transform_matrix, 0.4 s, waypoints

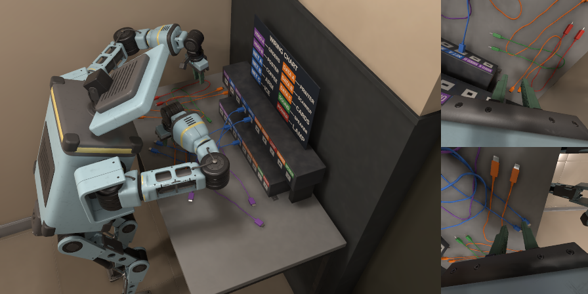R 328 55 125, -6 27 -96, -98 -21 1, 29. L 556 310 193, 10 3 -99, -27 96 0, 29. Base. Camera 59 -1125 1388, 26 62 -74, 93 -38 1
right matrix: 0.201 -0.977 -0.064 0.328 -0.941 -0.211 0.265 0.055 -0.273 0.006 -0.962 0.125; gripper: 0.029
left matrix: -0.958 -0.271 0.098 0.556 -0.270 0.963 0.028 0.310 -0.101 0.000 -0.995 0.193; gripper: 0.029
base: 0.000 0.000 0.000

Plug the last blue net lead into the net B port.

right matrix: 0.617 -0.754 -0.226 0.318 -0.708 -0.657 0.259 0.159 -0.344 0.000 -0.939 0.082
left matrix: -0.958 -0.271 0.098 0.556 -0.270 0.963 0.027 0.310 -0.101 -0.001 -0.995 0.193
